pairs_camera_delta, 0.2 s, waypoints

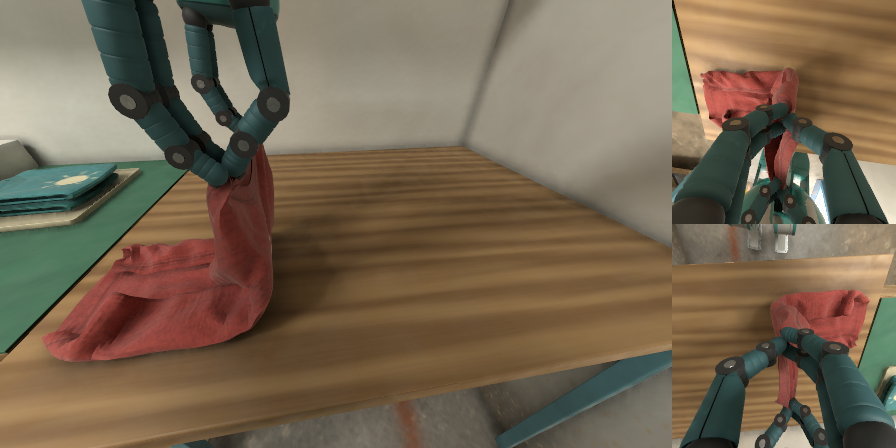R -81 -49 164, -7 80 60, -99 3 -16, 0, tips 0 -6 145, 12 5 147, -12 4 148. L -106 -121 266, -7 82 57, 98 -6 21, 0, tips 0 6 145, 12 -4 148, -12 -5 147. Base. Head 0 36. Camera 254, 0 -81 -58

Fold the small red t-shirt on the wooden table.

R: position x=-15 y=-3 z=-5 rotation rx=+0.0 ry=-0.4 rz=-0.3 thumb thumb_x=+0 thumb_y=+11 thumb_z=-5 index index_x=+0 index_y=-10 index_z=-5 middle middle_x=+0 middle_y=-13 middle_z=-6 | L: position x=-15 y=-2 z=-4 rotation rx=+0.0 ry=+0.2 rz=+0.2 thumb thumb_x=+0 thumb_y=-26 thumb_z=-16 index index_x=+0 index_y=+24 index_z=-13 middle middle_x=+0 middle_y=+23 middle_z=-12 | head pan=+0.1 tilt=+0.0
